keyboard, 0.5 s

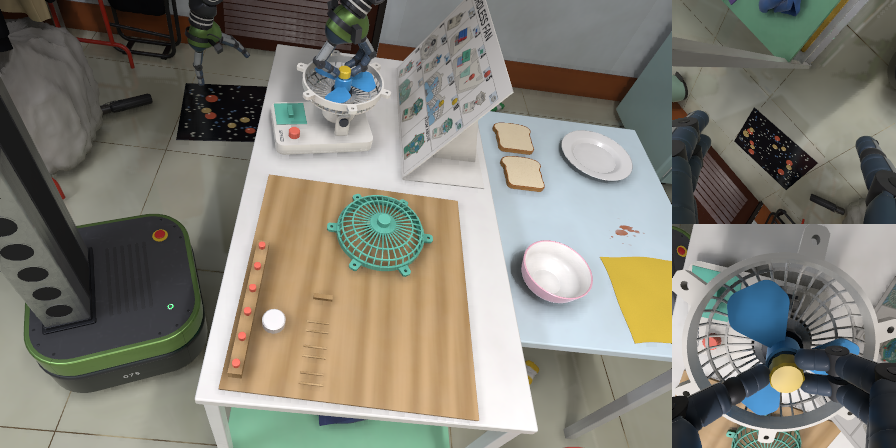R 87 617 891, 6 100 3, 88 -6 47, 20, tips 0 -19 129, 12 17 129, -12 19 131. L -227 829 1182, 32 92 22, -76 39 -52, 126, tips 0 75 145, 12 -74 147, -12 -74 147. Base. Camera 1578, 9 79 61, 99 -11 0

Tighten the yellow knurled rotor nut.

R> d1 w1 e59 j1 x2 thumb 0 -1 0 index 0 1 0 middle 0 1 0
